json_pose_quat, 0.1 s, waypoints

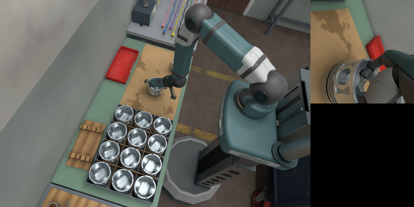R 448 -219 75, -3 -43 -90, 100 6 -6, 81, tips 15 -1 124, 21 65 126, 4 125 121. Base. Camera 391 491 1069, 3 -51 -86, -96 -27 12
{"arm": {"position": [0.448, -0.219, 0.075], "rotation": [0.140, 0.664, 0.714, -0.171], "gripper": 0.081, "thumb": [0.015, -0.001, 0.124], "index": [0.021, 0.065, 0.126], "middle": [0.004, 0.125, 0.121]}, "base": [0.000, 0.000, 0.000]}

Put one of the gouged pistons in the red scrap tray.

{"arm": {"position": [0.448, -0.218, 0.075], "rotation": [0.142, 0.663, 0.715, -0.172], "gripper": 0.057, "thumb": [0.015, 0.011, 0.124], "index": [0.021, 0.070, 0.126], "middle": [0.004, 0.105, 0.126]}, "base": [0.000, 0.000, 0.001]}
